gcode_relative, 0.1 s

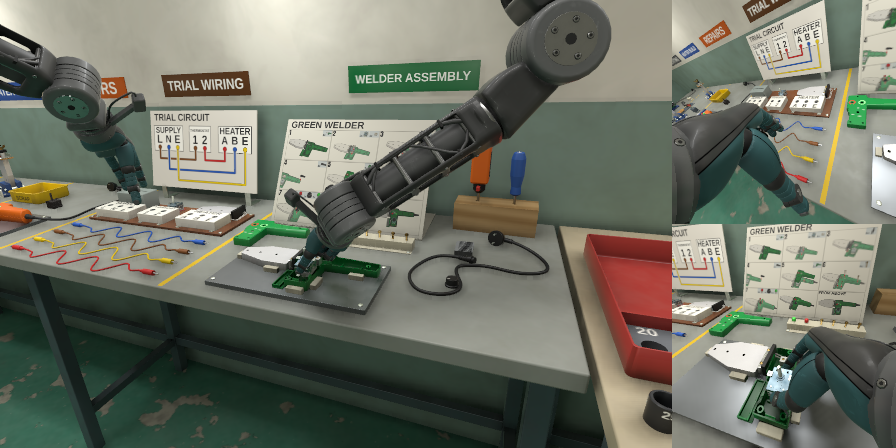R 138 -12 47, 29 50 -82, 87 -49 1, 19, tips 16 24 124, 16 70 125, 7 45 63, -11 43 55. L 223 300 195, 5 -14 -99, -97 -25 -1, 96, tips 15 12 123, 21 -106 124, 4 -106 125, -13 -107 122. Base. Camera -571 6 399, 93 -10 -36, -13 -99 -4

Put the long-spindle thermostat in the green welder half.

T1 G91 G1 X-0.2 Y0.3 Z-1.3 A1.0 B1.0 C0.0 S3.6
